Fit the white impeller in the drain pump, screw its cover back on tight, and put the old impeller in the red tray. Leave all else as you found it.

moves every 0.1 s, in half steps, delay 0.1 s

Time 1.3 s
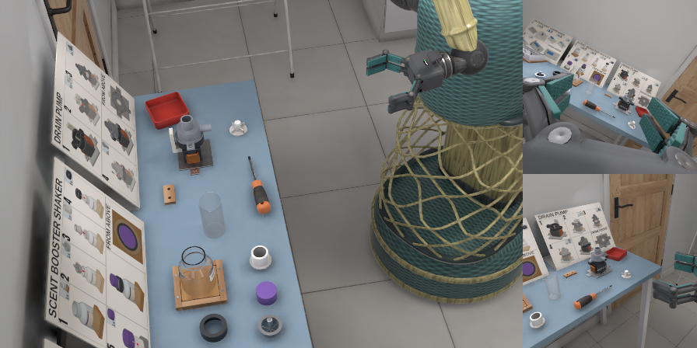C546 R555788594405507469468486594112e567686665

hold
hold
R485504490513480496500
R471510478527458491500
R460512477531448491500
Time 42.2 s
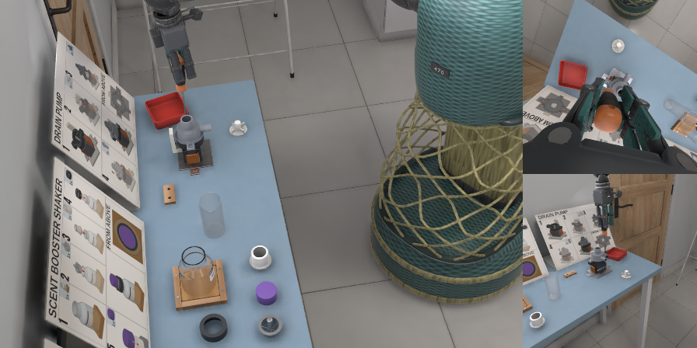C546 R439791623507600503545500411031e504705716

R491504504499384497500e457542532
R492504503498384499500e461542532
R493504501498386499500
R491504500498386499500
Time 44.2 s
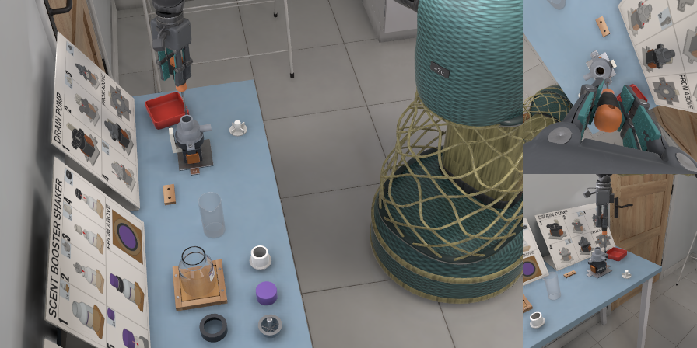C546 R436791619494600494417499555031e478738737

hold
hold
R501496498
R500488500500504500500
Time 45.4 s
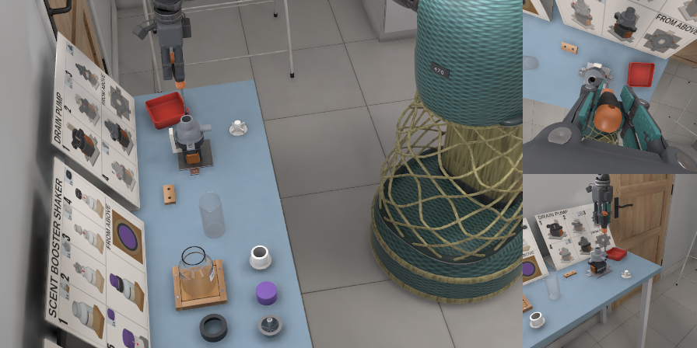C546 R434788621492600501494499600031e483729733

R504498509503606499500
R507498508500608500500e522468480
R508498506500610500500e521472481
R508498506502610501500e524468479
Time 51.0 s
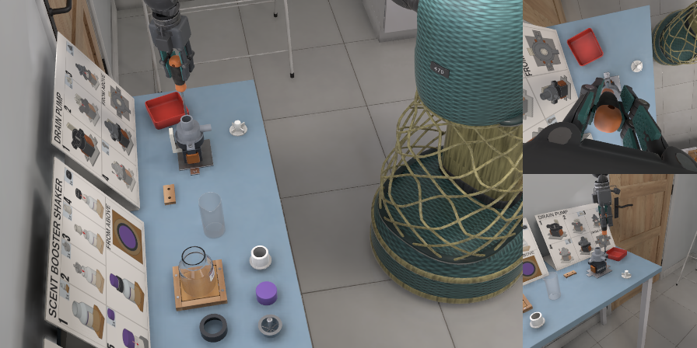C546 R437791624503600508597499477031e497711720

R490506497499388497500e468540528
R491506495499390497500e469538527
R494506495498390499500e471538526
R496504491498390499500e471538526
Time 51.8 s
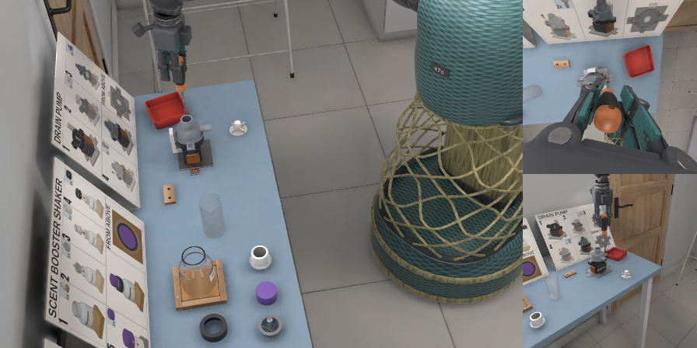C546 R434791622493600502511498599031e485727731

R505504491498400499500
R505504494498406499500
R504504496498420499500
R504504496500440500500
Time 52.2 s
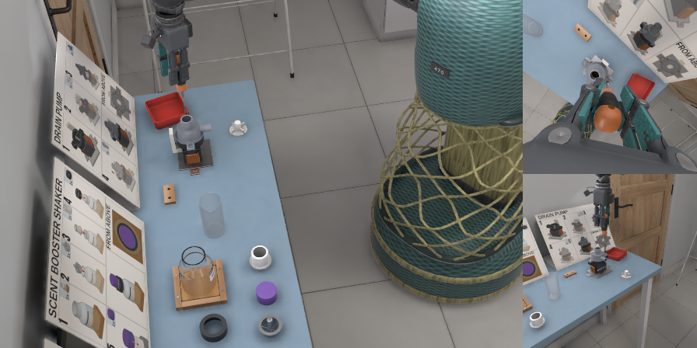C546 R435791620493600497440498580031e481733735

R504504497500460500500e489520508
R501504498500478500500
R501504498500490500500
hold
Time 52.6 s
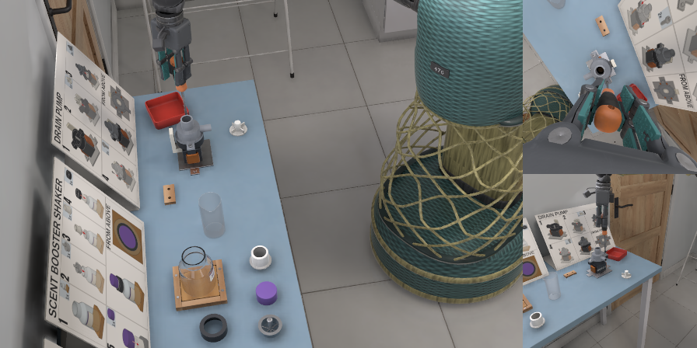C546 R436791620495600495417499556031e479737736

hold
R500504500
hold
R500500500
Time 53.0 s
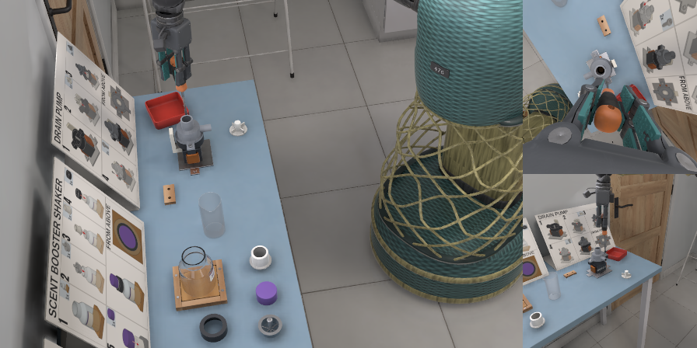C546 R436791619495600495416498554031e479737736

R501490498
R501480498500512500500
R499472497500532500500
R497468496502556501500
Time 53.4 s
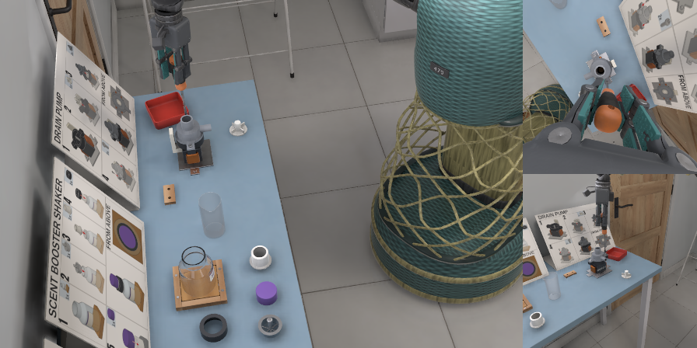C546 R435789619495600495418499557031e479736736

R498462495502576501500
R498456495502588501500e524460474
R500452496500592500500e523462472
R501462489500592500500e526460466
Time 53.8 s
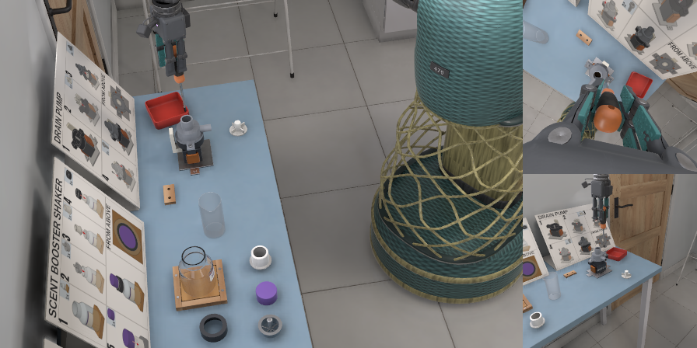C546 R435781619493600499459498591031e484728731

R504478479502592501500e526462457
R508490471502592501500
R510496467502592501500
R510498467500592500500
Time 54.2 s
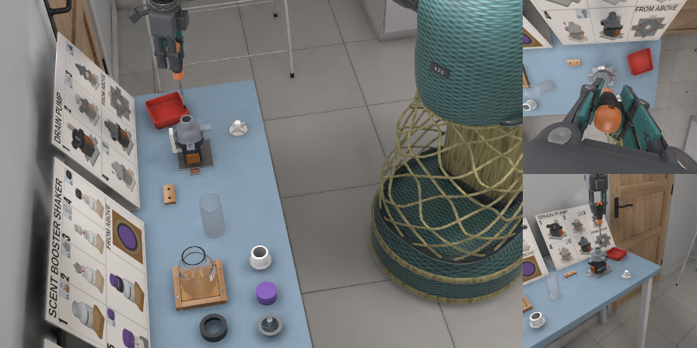C546 R436775614494600504536498593031e491718719

R511498465500592500500e523476446
R514500464500592500500e522480448
R514506467500592500500e524480449
R514516473500592500500e523482455
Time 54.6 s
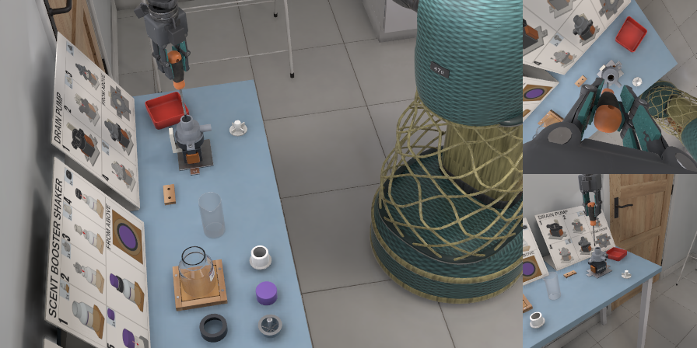C546 R438775607498600507584498555031e495714710

R512532481500592500500e520486465
R511544488502590501500e516488472
R510546489500588500500
R510538489500576500500
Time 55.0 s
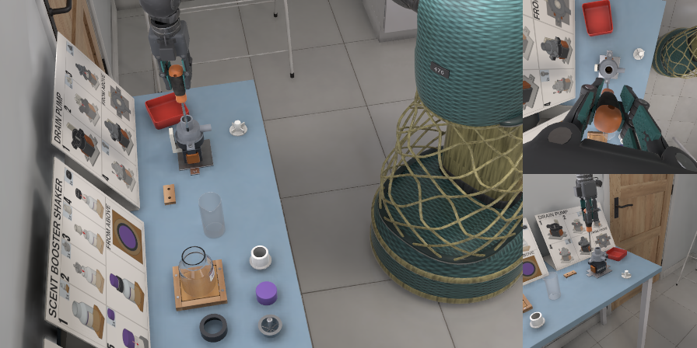C546 R440782603502600507599498488031e499711701

R509526491500556500500
R504516496500534500500
R503508499
R502504501
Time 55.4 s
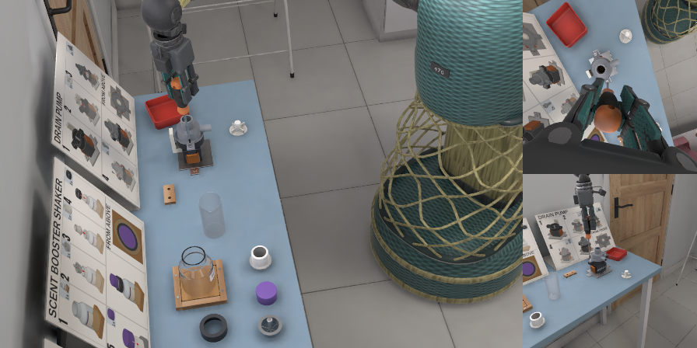C546 R442789601505600505585498447031e502709697

R500500500500500500500
hold
hold
R502504501
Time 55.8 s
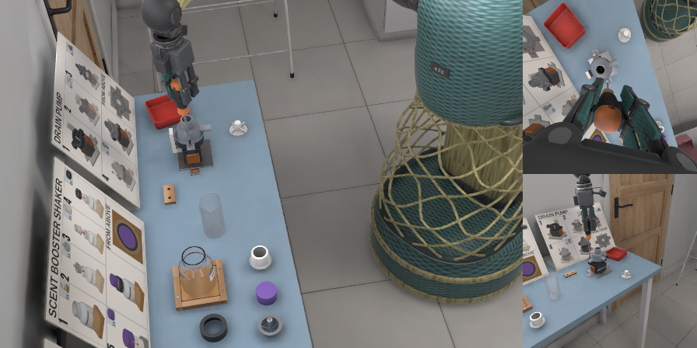C546 R441790601506600505584498446031e502709697

R504508502
R502510501
R500510500499496502500
R499506502499476502500
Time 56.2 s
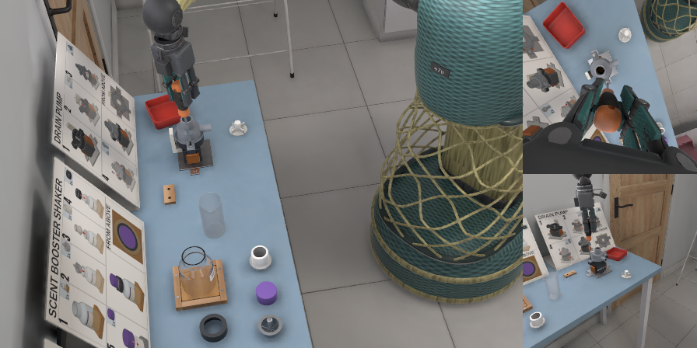C546 R442791601505600505584499446031e502709697

R497506501500452500500e479518514
R493506501501428498500
R490506502499410497500
R491506500499402497500
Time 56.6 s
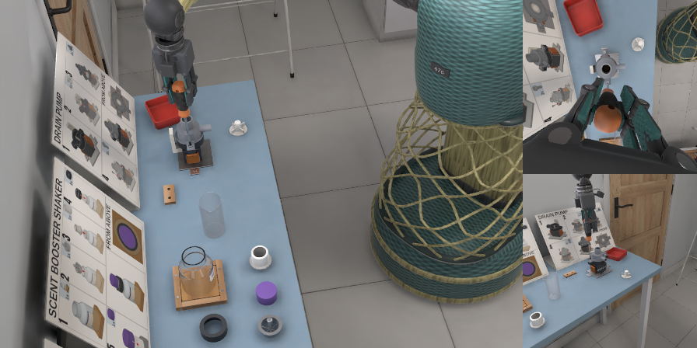C546 R441791601502600507599499486031e499712699

R492506498498402499500e466532523
R491504495500402500500e466534523
R494504495500404500500
R494504495499418497500
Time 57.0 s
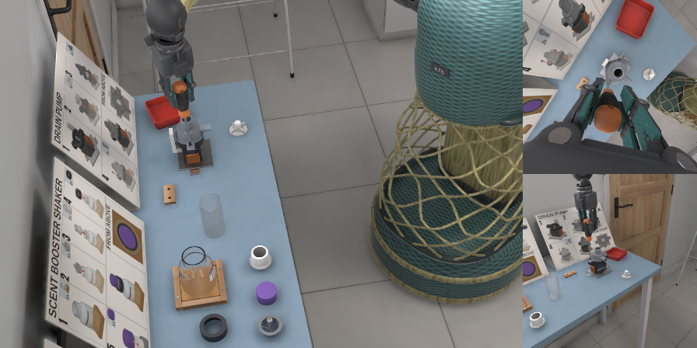C546 R439792601497600507583499556031e492718704

R497504496499436497500
R499504497500464500500
hold
R500504500501498498500
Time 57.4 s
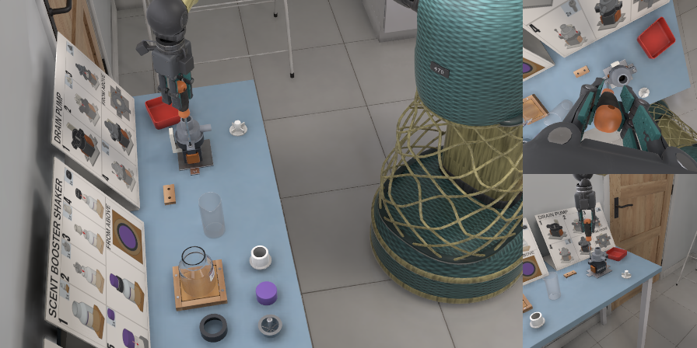C546 R438792600494600505555499584031e489721707

hold
hold
R501504498500474500500
R500504496500444500500e483522512
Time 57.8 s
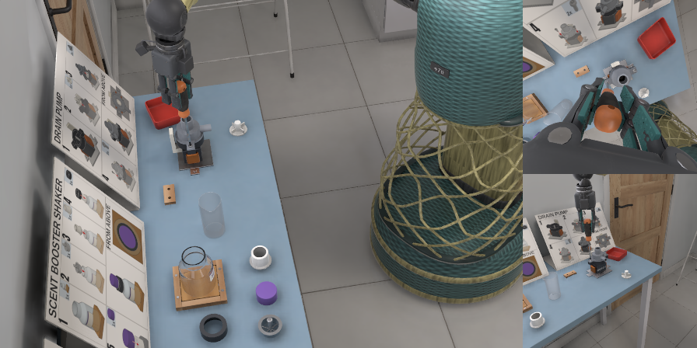C546 R438792600494600504552499585031e489721707

R499504493501420498500
R500504491501402498500
R503504490501394498500e470538519
R505504491501392498500
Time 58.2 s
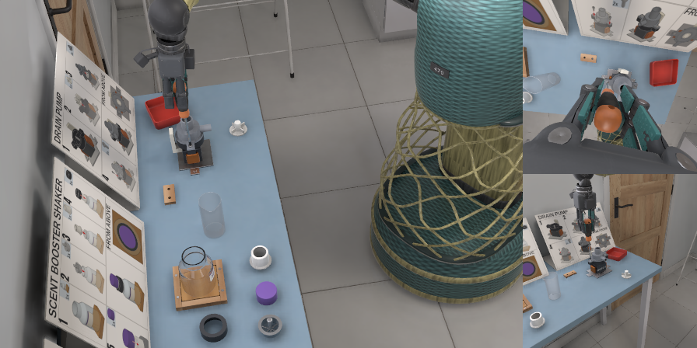C546 R438791598492600501490499599031e485726710

R503504495499402497500
R504504496499416497500
R504504497500434500500e484526510
R504504497500450500500
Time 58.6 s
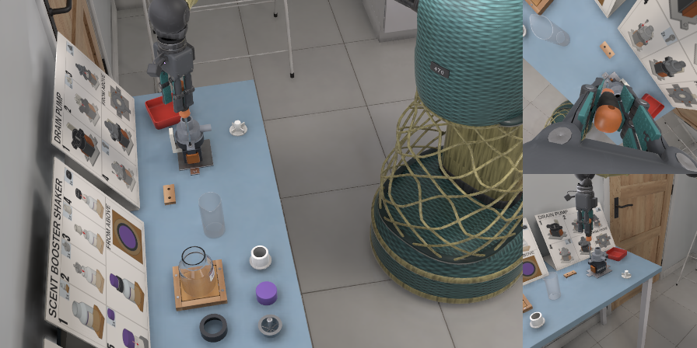C546 R439791597494600496429499570031e480733713

R501504498500470500500
R500504500500486500500
R500504500
hold
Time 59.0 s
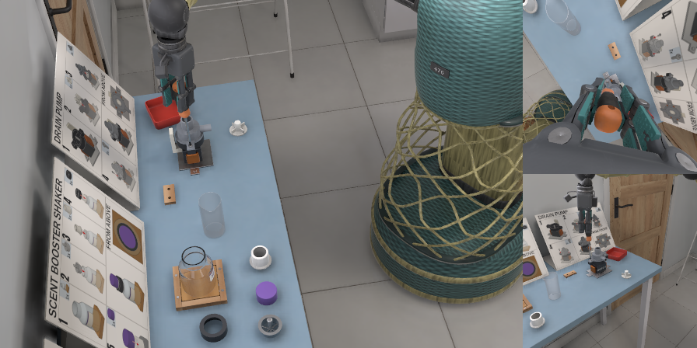C546 R439791596495600494416499555031e479736714

hold
R503496499502500501500
R505488498502504501500
R503482499502524501500
R499484502500548500500
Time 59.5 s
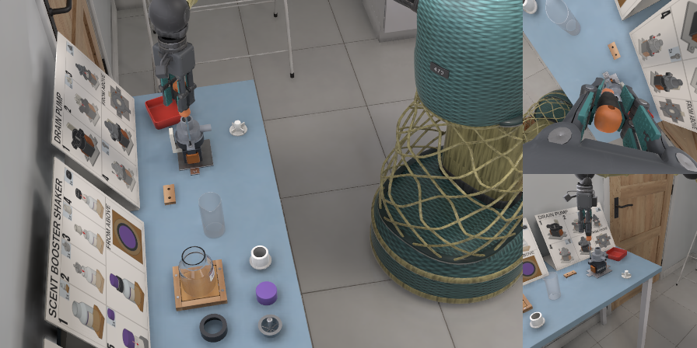C546 R439790596495600495418498558031e479735714

R498492504500574500500e513478491
R496498507502594501500e517474488
R495498509502602501500e522468484
R498498508502604501500e525468481
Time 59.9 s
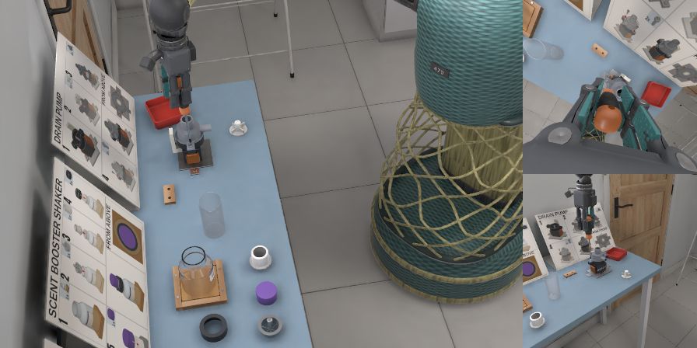C546 R438789598493600499465498594031e482730712

R503498508502606501500e526468480
R502498510502608501500
R504498509500610500500
R507496508500610500500e525470481
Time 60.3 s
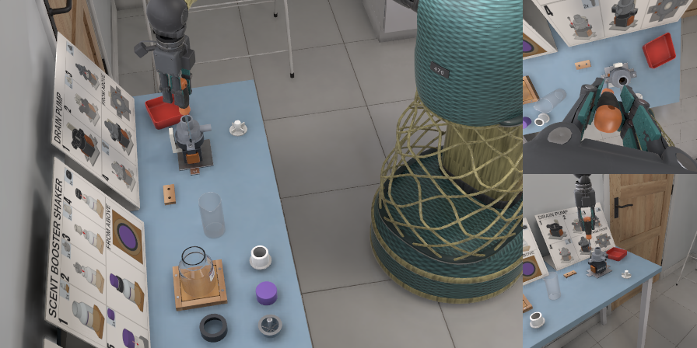C546 R439789600495600505554498584031e489721706

R508498506502610501500e525474481
R508498506502610501500e529472479
R510500503502610501500e531472480
R513496502500610500500
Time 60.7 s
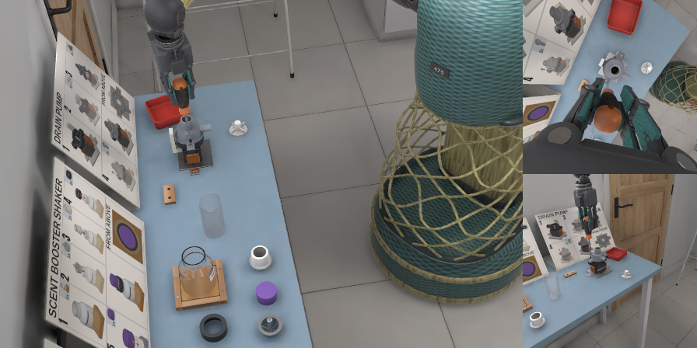C546 R440789601500600508596498526031e494716703

R512498499500610500500
R511498496500610500500
R511498496502610501500e534472477
R510498494502610501500
